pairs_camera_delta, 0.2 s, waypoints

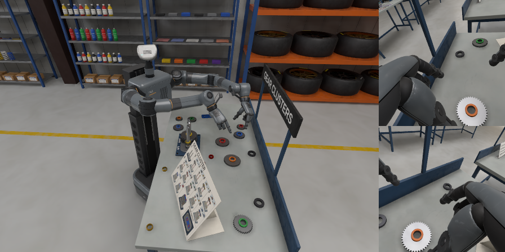R 217 6 1303, 33 66 68, 36 58 -74, 68, tips 17 -11 122, 29 103 124, 6 44 75, -13 40 66. L 333 -22 1343, -33 85 40, -56 -52 65, 68, tips 17 11 122, 29 -103 124, 6 -44 75, -13 -40 67. Base. Camera 1881, 0 -81 -58

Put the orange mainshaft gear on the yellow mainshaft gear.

R: position x=+4 y=+30 z=+10 rotation rx=+0.0 ry=-1.1 rz=-0.7 grip=-4 thumb thumb_x=+0 thumb_y=+3 thumb_z=+1 index index_x=+0 index_y=-2 index_z=+1 middle middle_x=+0 middle_y=-1 middle_z=+0 ring ring_x=+0 ring_y=+0 ring_z=+0 | L: position x=-2 y=+27 z=+12 rotation rx=+0.1 ry=-1.1 rz=-0.7 grip=-8 thumb thumb_x=+0 thumb_y=-5 thumb_z=+1 index index_x=+0 index_y=+3 index_z=+0 middle middle_x=+0 middle_y=+0 middle_z=-1 ring ring_x=+0 ring_y=+0 ring_z=+0 | base forward=+0 left=+0 turn_left=+0.0
